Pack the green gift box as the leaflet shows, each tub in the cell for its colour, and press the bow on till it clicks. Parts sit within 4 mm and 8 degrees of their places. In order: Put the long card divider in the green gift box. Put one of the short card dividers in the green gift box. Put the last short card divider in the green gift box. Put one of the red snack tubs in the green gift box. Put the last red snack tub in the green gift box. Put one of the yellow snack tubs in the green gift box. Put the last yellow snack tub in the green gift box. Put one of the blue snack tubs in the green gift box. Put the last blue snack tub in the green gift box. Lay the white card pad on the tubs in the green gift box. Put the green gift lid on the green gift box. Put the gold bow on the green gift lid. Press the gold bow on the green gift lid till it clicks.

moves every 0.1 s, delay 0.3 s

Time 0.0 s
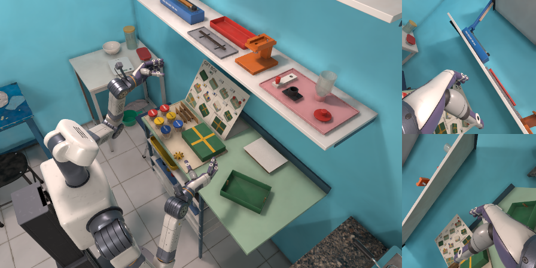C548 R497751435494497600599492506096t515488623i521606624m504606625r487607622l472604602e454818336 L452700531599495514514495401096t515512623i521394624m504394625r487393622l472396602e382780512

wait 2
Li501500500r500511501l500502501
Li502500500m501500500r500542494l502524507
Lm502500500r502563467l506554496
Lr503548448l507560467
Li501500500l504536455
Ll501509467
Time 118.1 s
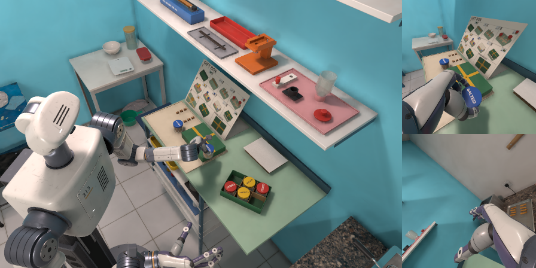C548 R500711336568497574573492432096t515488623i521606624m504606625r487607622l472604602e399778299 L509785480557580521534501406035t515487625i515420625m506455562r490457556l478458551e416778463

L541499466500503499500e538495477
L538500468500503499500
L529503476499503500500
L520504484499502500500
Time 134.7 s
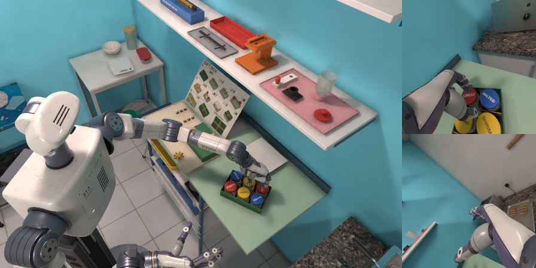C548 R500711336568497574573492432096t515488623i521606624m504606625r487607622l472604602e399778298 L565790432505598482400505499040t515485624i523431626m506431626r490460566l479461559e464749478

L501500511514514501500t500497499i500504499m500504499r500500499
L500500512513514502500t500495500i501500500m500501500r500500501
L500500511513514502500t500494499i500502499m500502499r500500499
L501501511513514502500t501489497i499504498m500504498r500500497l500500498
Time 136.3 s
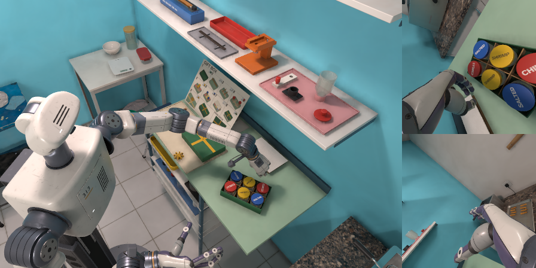C548 R500711336568497574573492432096t515488623i521606624m504606625r487607622l472604602e399778298 L566791455512585551436468569016t515469624i524438625m506438625r490460566l479461560e472735481

L499501512510516504500
L499501513510516504500
L499501514510516504500e502492503
L499501514510516504500
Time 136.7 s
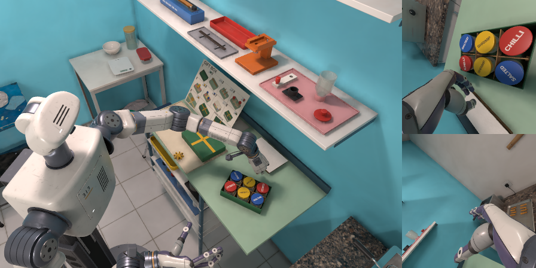C548 R500711336568497574573492432096t515488623i521606624m504606625r487607622l472604602e399778298 L566791461521577560455453576016t515469624i524438625m506438625r490460566l479461560e473733482

L500500514509516504500
L499502513509516505500
L500501514509516505500
L500501514508516505500
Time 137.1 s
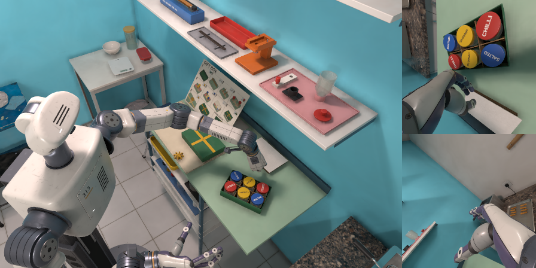C548 R500711336568497574573492432096t515488623i521606624m504606625r487607622l472604602e399778298 L566791467532569565477439576016t515469624i524438625m506438625r490460566l479461560e473730483

L499500514507516505500
L499500514507516506500
L499500515507516506500
L499501514507516506500
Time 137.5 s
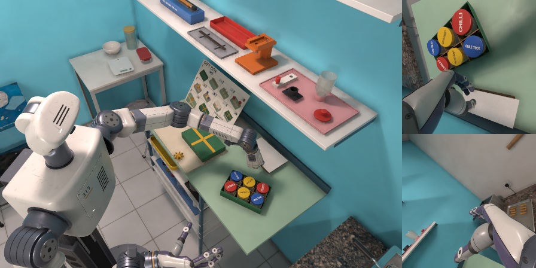C548 R500711336568497574573492432096t515488623i521606624m504606625r487607622l472604602e399778298 L566791473543564564500429571016t515469624i524438625m506438625r490460566l479461560e473729484

L499501514507516505500
L500501514507516505500
L500501514507516505500
L500505514507516505500
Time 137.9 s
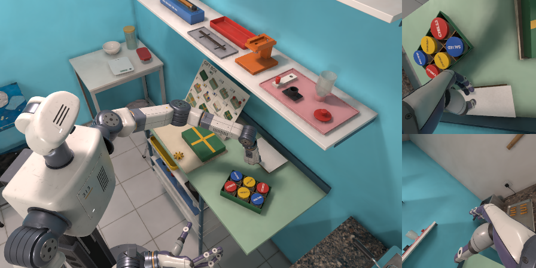C548 R500711336568497574573492432096t515488623i521606624m504606625r487607622l472604602e399778298 L566791479553561559522423560016t515469624i524438625m506438625r490460566l479461560e473727485

L499511514507515505500
L499517510506512504500
L500521506504508502500
L500518502
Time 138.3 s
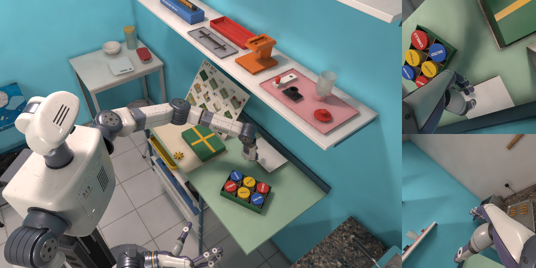C548 R500711336568497574573492432096t515488623i521606624m504606625r487607622l472604602e399778298 L567792484562560551540420545016t515469624i524438625m506438625r490460566l479461560e473726485

L500509501
L500502501500500500500
hold
hold
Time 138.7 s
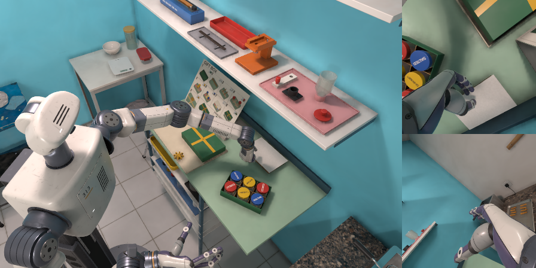C548 R500711336568497574573492432096t515488623i521606624m504606625r487607622l472604602e399778298 L567800487566559547548419534016t515469624i524438625m506438625r490460566l479461560e473729483

hold
L500500499
hold
hold
L500500500
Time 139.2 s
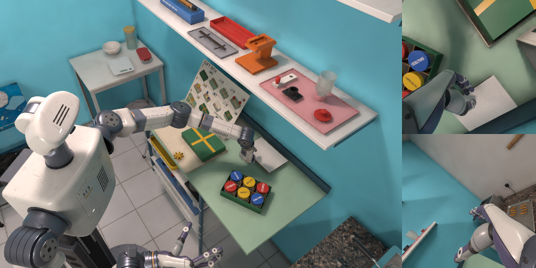C548 R500711336568497574573492432096t515488623i521606624m504606625r487607622l472604602e399778298 L567800487566559547548419534016t515469624i524438625m506438625r490460566l479461560e473729483

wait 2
L501509501
L501518502
L501522501
L501519501
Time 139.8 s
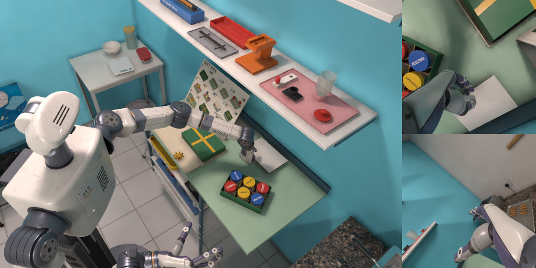C548 R500711336568497574573492432096t515488623i521606624m504606625r487607622l472604602e399778298 L567800487566559547548419534016t515469624i524438625m506438625r490460566l479461560e473729483

L503513502
L505507504
L507503504
L507501505
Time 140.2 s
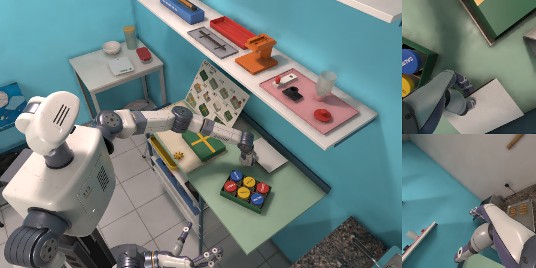C548 R500711336568497574573492432096t515488623i521606624m504606625r487607622l472604602e399778298 L567809488566559547548419534016t515469624i524438625m506438625r490460566l479461560e475733479

hold
hold
hold
Lt500496500i500499500m500504500
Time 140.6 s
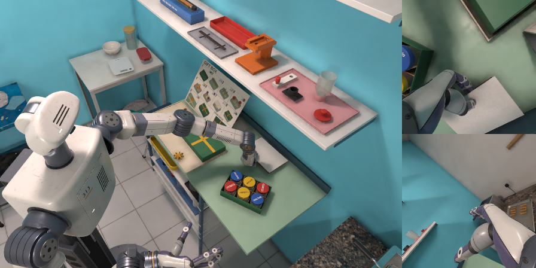C548 R500711336568497574573492432096t515488623i521606624m504606625r487607622l472604602e399778298 L570810490566559547548419534016t515469624i524437625m506438625r490460566l479461560e477733475

hold
Lt500496500m500505500
Lt500497500m500505500
Lt500497500m500505500
Lt500497500m500505500
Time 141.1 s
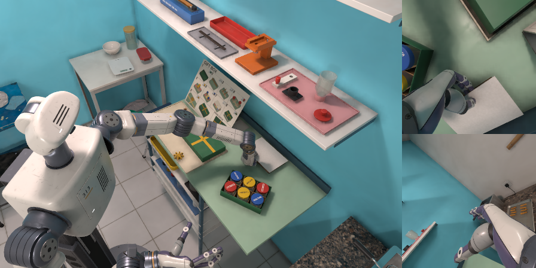C548 R500711336568497574573492432096t515488623i521606624m504606625r487607622l472604602e399778298 L570810490566559547548419534012t515465624i524436625m506441625r490460566l479461560e477733474

Lt500499499i500501500m500501499
Lt500495498i499503499m500502498r500500499l500500498
Lt501491497i499505499m500504498r500500497
Lt501490497m500505498l501500497
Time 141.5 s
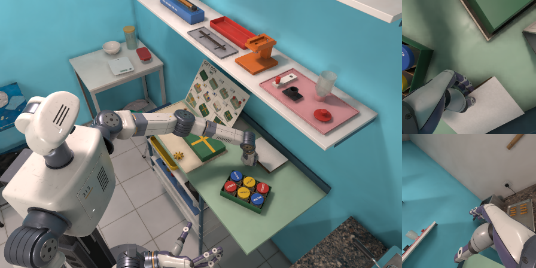C548 R500711336568497574573492432096t515488623i521606624m504606625r487607622l472604602e399778298 L570810490566559547548419534008t515464625i524436625m506446626r490460566l479461560e477733474

Lm499506497r500500497
Lt500493498i500503499m499507496r500500497l501499498
Lr500500497l500500498
Lr500500497l500500498
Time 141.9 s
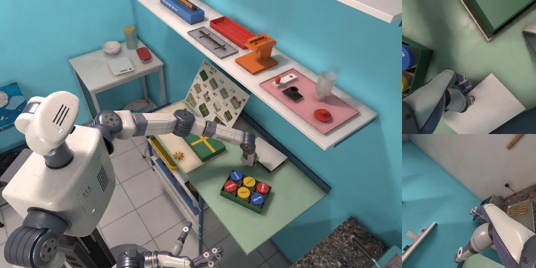C548 R500711336568497574573492432096t515488623i521606624m504606625r487607622l472604602e399778298 L570810490566559547548419534003t516460623i523440624m507445626r490460563l479461557e477733474

Lr500499497l500500498
L500500500502500498500l500499498
L499498500505500493500
L498497500508500489500i500501500m500507497r500499498l500499498
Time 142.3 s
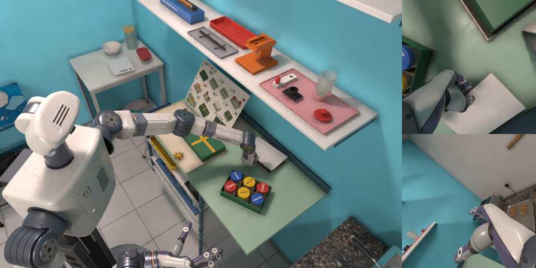C548 R500711336568497574573492432096t515488623i521606624m504606625r487607622l472604602e399778298 L570810490566559547548419534002t516460623i523441624m506445625r490460560l479460555e477733474

L497497499509500486500
L497497498510500485500
L498496498511500485500t499493498i499502500r499499499l500499499
L499495498511500485500e492501508
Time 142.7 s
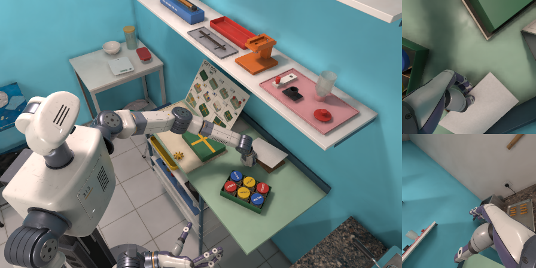C548 R500711336568497574573492432096t515488623i521606624m504606625r487607622l472604602e399778298 L570809490572546552538411526001t516460623i523441624m506446625r490459557l478459552e474734479

L499493498510500486500
L499488498508500488500t499492498i500503499r500499500
L498484499505500492500
L499481500503500496500
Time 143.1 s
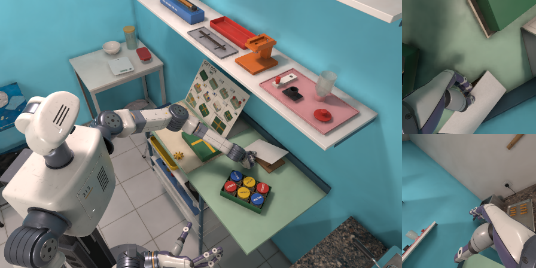C548 R500711336568497574573492432096t515488623i521606624m504606625r487607622l472604602e399778298 L569806489579521557518402512000t516460624i523442625m506448624r490458556l478458551e469735484

L500479501t499491497i500503499m499504499
L501481501
L500485500
L500490500
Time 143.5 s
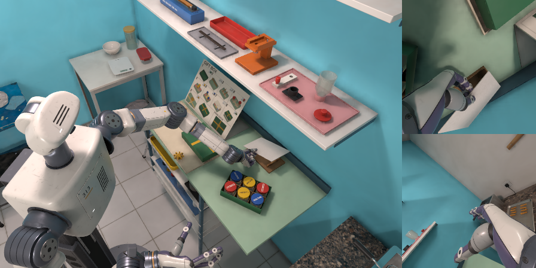C548 R500711336568497574573492432096t515488623i521606624m504606625r487607622l472604602e399778298 L569798489581509558508400505000t516460624i523442624m506448624r490457556l478458551e467734487

hold
hold
hold
L496489490501499500500
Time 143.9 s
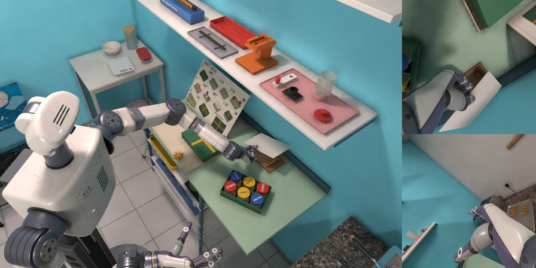C548 R500711336568497574573492432096t515488623i521606624m504606625r487607622l472604602e399778298 L569792489581509558508400505000t516459624i523442624m506448625r490457556l478458551e466731490

L492480479502497501500
L486481465504494502500
L481488453505492503500t498491497i499504499
L479494446506491504500
L479498447506491504500
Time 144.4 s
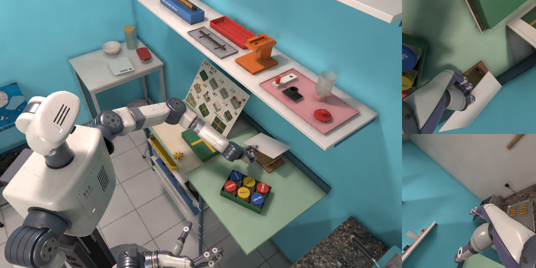C548 R500711336568497574573492432096t515488623i521606624m504606625r487607622l472604602e399778298 L567788485580509560508400504000t516459624i523442624m506448625r490457556l478458551e467730490

L478501447506491503500
L478501447506491503500
L478500446507491504500e519512455
L478501446507491504500
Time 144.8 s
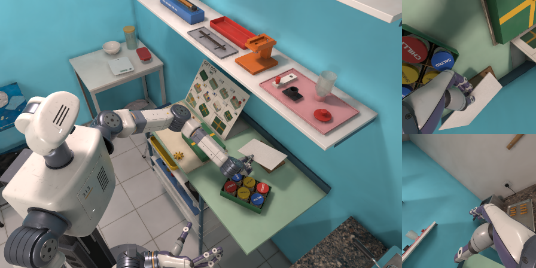C548 R500711336568497574573492432096t515488623i521606624m504606625r487607622l472604602e399778298 L558785465572508569513401497000t515460624i523443624m506448625r490457556l478458551e473734480

L478504446506490503500
L479509449506491503500
L481518455505492503500
L484526463504493503500
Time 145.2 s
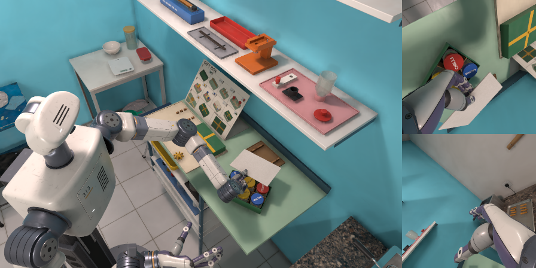C548 R500711336568497574573492432096t515488623i521606624m504606625r487607622l472604602e399778299 L548785443562504578519402490000t515460624i523443624m506448625r490457556l478458551e480740463

L490528477
L496523490501499500500
L499514498500500500500
L500505501
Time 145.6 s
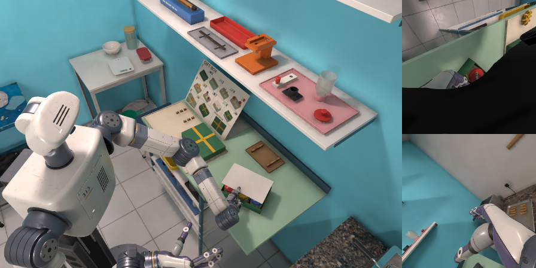C548 R500711336568497574573492432096t515488623i521606624m504606625r487607622l472604602e399778298 L540792424552501585525404485000t515460624i523443624m506448625r490457556l478458551e481746441

hold
hold
L501504499499500498500
L501508499498499496500
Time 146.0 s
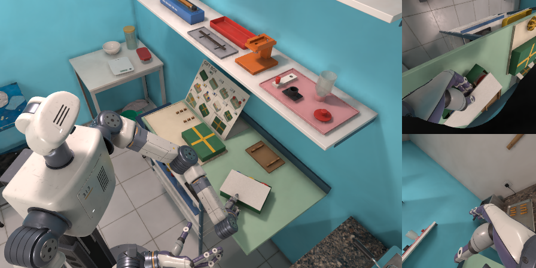C548 R500711336568497574573492432096t515488623i521606624m504606625r487607622l472604602e399778298 L538798421551500586525405485000t515460624i523443624m506448625r490457556l478458551e480749435

L500509500499499497500
L500508501t498493497i500502499m500503499
L500505500t499498499i500501500m500501500
Lt500501500i500499500m500499500
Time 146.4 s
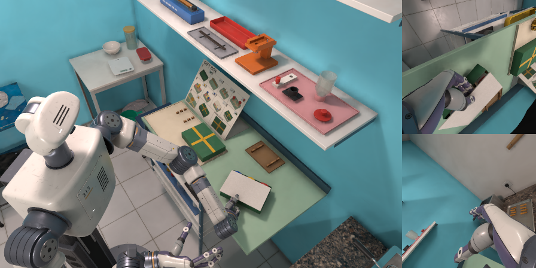C548 R500711336568497574573492432096t515488623i521606624m504606625r487607622l472604602e399778298 L539800421551500586523404486000t515460624i523443624m506448625r490457556l478458551e479749435

Lt500503500i500497500m500497500
Lt500505500i500495500m500495500
Lt500506500i500493501m500492500r500502503l501502503
Li501497501r500503504l500501503
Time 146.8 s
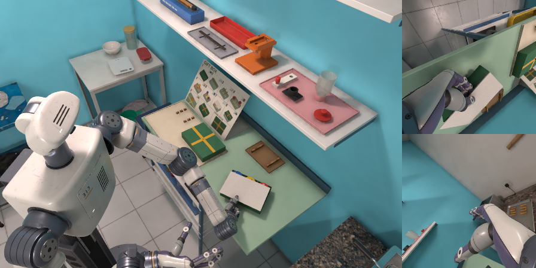C548 R500711336568497574573492432096t515488623i521606624m504606625r487607622l472604602e399778298 L539802421550499586522403486001t515461624i523443624m506447625r490457556l478458551e479750434

Li501502500r500502506l500501504
Li500503500l500501502
Lm501500500l500500502
Lr500500502l501502503
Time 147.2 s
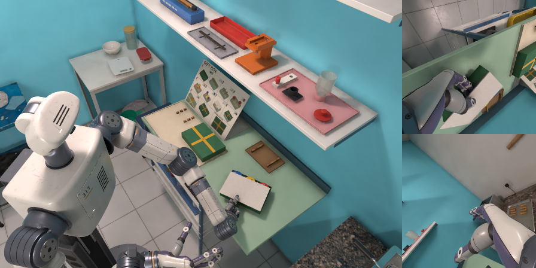C548 R500711336568497574573492432096t515488623i521606624m504606625r487607622l472604602e399778298 L539802421550499586522403486014t515467624i523436625m506440625r490459559l478459553e479750434

Lr500500502
Lr500500502l501501503
L499500499r500500502
L496500493
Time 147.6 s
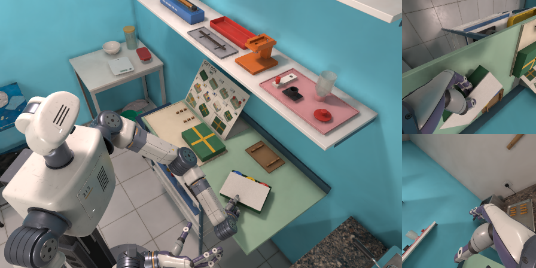C548 R500711336568497574573492432096t515488623i521606624m504606625r487607622l472604602e399778298 L539802421551499586522403486014t515468624i523439625m507439625r490460564l478461557e479750434

L492500486
L490497483
L491493484
L494482490
L497473495e508489507
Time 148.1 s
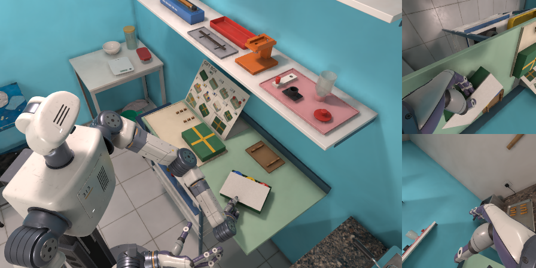C548 R500711336568497574573492432096t515488623i521606624m504606625r487607622l472604602e399778298 L537802418550499586522403486014t515468624i523439625m507439625r490460566l479461559e478750432

L500473499e515479509
L500479500e518473507
L500487500e513480504
hold
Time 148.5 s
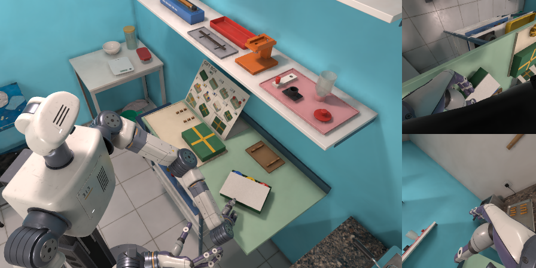C548 R500711336568497574573492432096t515488623i521606624m504606625r487607622l472604602e399778298 L534795413551500586522403487014t515468624i523439625m507439625r490460566l479461560e480749433

hold
hold
Li501499500
Lt499505501i500493502m499503498
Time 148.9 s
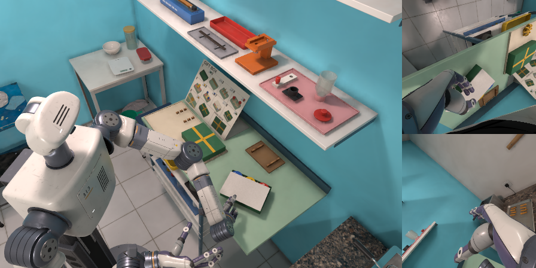C548 R500711336568497574573492432096t515488623i521606624m504606625r487607622l472604602e399778298 L534789413551499586522403486014t515468624i523439625m507439625r490460566l479461560e485741435

Lt499518502i498479503m498514486
Lt499533501i495467501m499518468
Lt501537498i493466497m501511460
Lt501526496i494478495m501502469
Lm501499484
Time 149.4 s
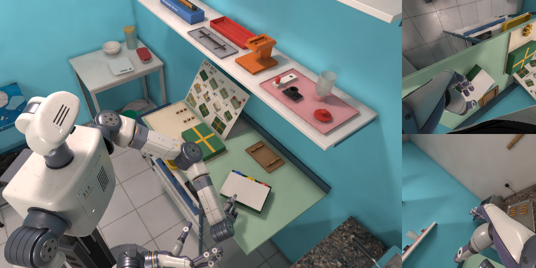C548 R500711336568497574573492432096t515488623i521606624m504606625r487607622l472604602e399778298 L534789413550499586522403486022t515474626i523429628m505445620r490460566l479461560e485741434

Lm500500493
hold
Lt500501500
Lt500497501i500503501
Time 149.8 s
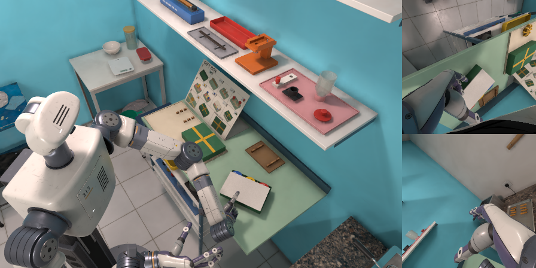C548 R500711336568497574573492432096t515488623i521606624m504606625r487607622l472604602e399778298 L534789413550499586522403486070t515510623i516396624m506456577r490460566l479461560e485741434

L501500500497498499500t500489502i500512502
L502501500494495497500t500485502
L503502500490491496500t500493501
L503502500488489495500t500496500i500505500
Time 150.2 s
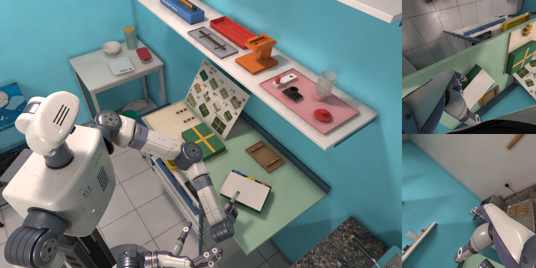C548 R500711336568497574573492432096t515488623i521606624m504606625r487607622l472604602e399778298 L534789413550500586522403487069t515510623i516397624m506456574r490460566l479461560e485741434

L503502500487488494500t500502500i500501500
L503502500486488494500t500495500i500506500m500500499r500500499l500500499
L504502500486488494500t500499500i500501500m501500500r500500501l500499500
L504502500486488494500t500494500i500507500m500500499r500500499l500500499
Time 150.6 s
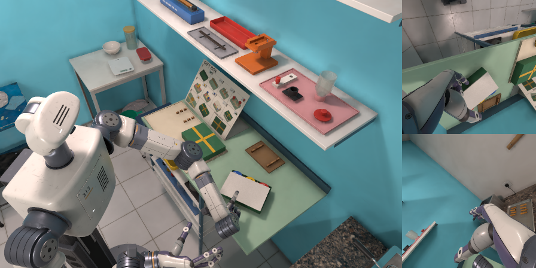C548 R500711336568497574573492432096t515488623i521606624m504606625r487607622l472604602e399778298 L535790413539510592516401504052t515499625i516408625m506456574r490460566l479461560e485741435

L503501500486488494500t500501500i499500500m500500501r500500501l500500501
L503501501486489494500t500495500i500506500m500500499r500500499l500500499
L504501501487488494500t500501500i500496500m500500501r500500501l500500501
L503502501487488494500i500496500
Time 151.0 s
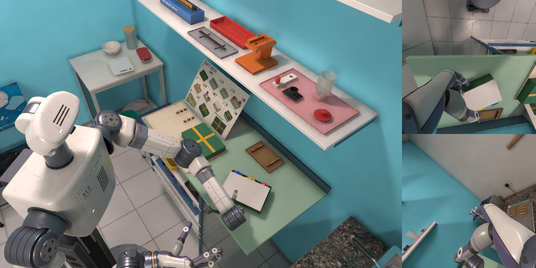C548 R500711336568497574573492432096t515488623i521606624m504606625r487607622l472604602e399778298 L536792413523527593504404527046t515496625i516413625m506456574r490460566l479461559e484742439

L503502501486488494500
L503502501486489494500
L504502502486488494500
L503502502486488494500
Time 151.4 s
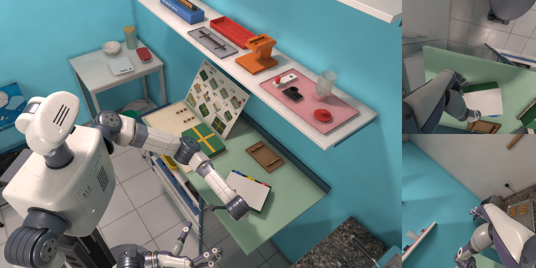C548 R500711336568497574573492432096t515488623i521606624m504606625r487607622l472604602e399778298 L536793413510544589490411545048t515496625i515410626m506456574r490460566l478461560e483743443

L503501502487488494500
L502502502487488494500
L503502502486488494500
L503502502486489494500
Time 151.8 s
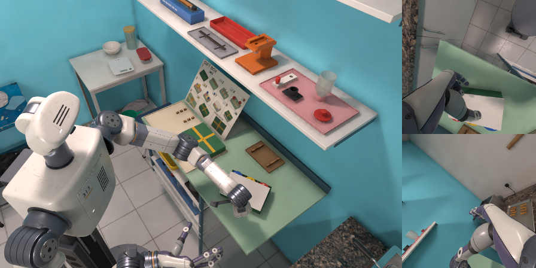C548 R500711336568497574573492432096t515488623i521606624m504606625r487607622l472604602e399778298 L537795413500561579473424559049t515496625i515410626m506456575r490460567l478461560e481745450

L502502502486489494500
L502502502487488494500
L502502503487488494500
L502502502486488494500
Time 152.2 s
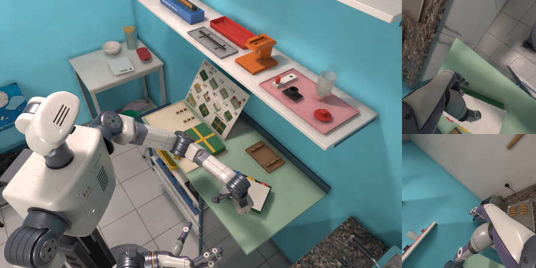C548 R500711336568497574573492432096t515488623i521606624m504606625r487607622l472604602e399778298 L538796414493576564456440567049t515496625i515410626m506456575r490460567l478461560e477748456

L502503503486488494500
L502503503486488494500e486506516
L502503503486488494500
L502502502486488494500
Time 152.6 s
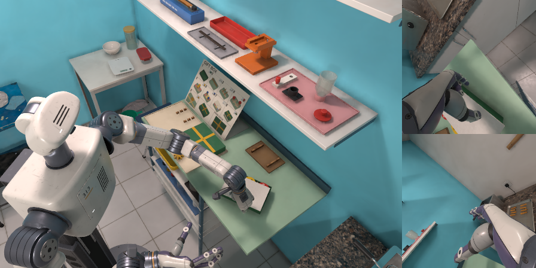C548 R500711336568497574573492432096t515488623i521606624m504606625r487607622l472604602e399778298 L539797414491588546439458568049t515496625i515410626m506456575r490460567l478461560e471751463

L501503502486488494500
L501503503486488494500
L501504503487489494500
L501503503488489495500
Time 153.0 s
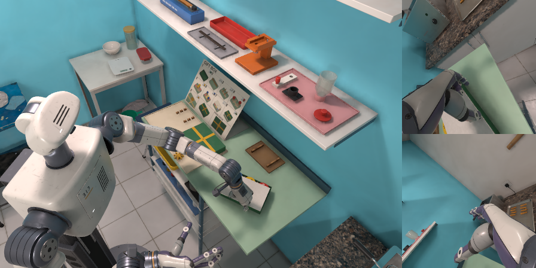C548 R500711336568497574573492432096t515488623i521606624m504606625r487607622l472604602e399778298 L540799414492597525425478562049t515496625i515410626m506456575r490460567l478461560e465754469

L501503502490491496500
L501502501492493496500
L500501500
hold
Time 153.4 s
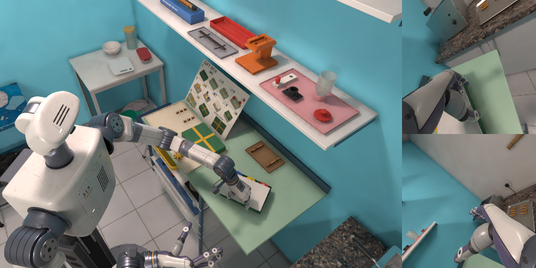C548 R500711336568497574573492432096t515488623i521606624m504606625r487607622l472604602e399778298 L541800414497600505414495551049t515496625i515410626m506456575r490460567l478461560e457758473

L500500500500500500500
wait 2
L501501503
L503501506
L504500508
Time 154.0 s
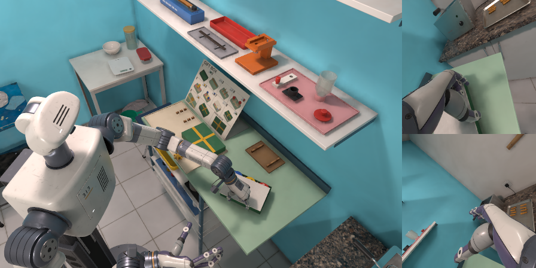C548 R500711336568497574573492432096t515488623i521606624m504606625r487607622l472604602e399778298 L541800414500600500412500548049t515496625i515410626m506456575r490460567l478461560e454760475

L505499508
L505500508t500502500
L504500507t500496500i500506500m500500499r500500499l501500499
L504500507t500488500i500513500m500500497r500500497l501500497
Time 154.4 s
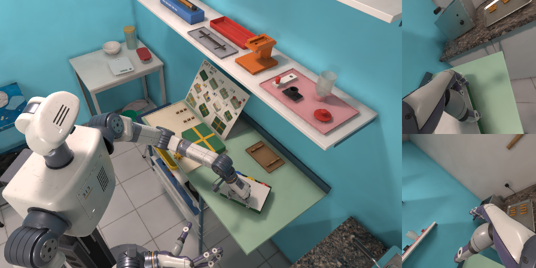C548 R500711336568497574573492432096t515488623i521606624m504606625r487607622l472604602e399778298 L542801416500600500412500548049t515496625i515410626m506456575r490460567l478461560e454759475

L504500507t500483500i501517500
L503500505t500489500i501509500m500500497r500500497l501500497
Lt500499500i500499500m500500497r500500497l501500497
L500499498t499515499i499484499m500500503r500500502l500500502
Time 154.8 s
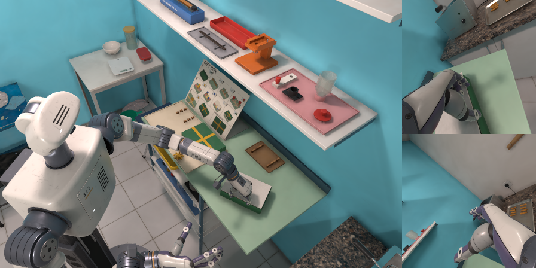C548 R500711336568497574573492432096t515488623i521606624m504606625r487607622l472604602e399778298 L544801420500600500412500548041t515492625i515417626m506456573r490460565l479461559e454758476

L498498495r500499503l500500502
L497499495i500490500r500499503
Lt500503500i500497500r500500502l500500502
hold
